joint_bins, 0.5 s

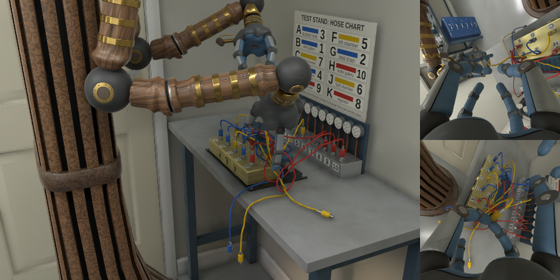R joints 12 -21 13 120 50 -102 1, 391 -203 1046, 19 68 -71, 96 -27 0, 0, tips 0 -9 162, 115 0 177, -1 8 162, -115 0 177. L joints -16 1 0 115 52 -112 -38, 425 -74 1162, -29 -68 -68, -33 73 -59, 52, tips 0 36 179, 35 0 179, 0 -36 179, -36 0 179. Torso joints 678. Camera -202 -1204 1485, 35 86 -38, 92 -39 -3

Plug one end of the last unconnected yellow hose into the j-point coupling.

128 128 126 131 128 128 131 0 128 128 128 128 128 128 128 128 128 128 128 128 133 120 134 134 148 142 162 68 128 128 128 128 128 128 128 128 128 128 128 128 128
